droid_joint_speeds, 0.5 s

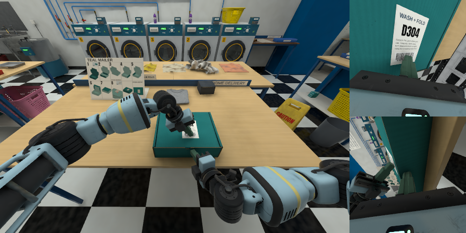R joints 85 40 -102 135 -17 -80 2, 453 -80 69, 88 28 -37, -36 -11 -93, 0. L joints 99 14 -76 81 -94 68 -118, 537 -72 98, 1 -52 -85, -1 -85 52, 0. Torso joints 419. Base. Head 0 42. Camera 191 0 514, 74 0 -67, 0 -100 0

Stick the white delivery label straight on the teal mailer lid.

[0.00, 0.00, 0.00, 0.00, 0.00, 0.00, 0.00, 1.00, 0.03, 0.00, 0.01, 0.00, 0.01, 0.02, 0.03, 0.86, 0.000, 0.000, 0.000, 0.000, 0.00, 0.00]
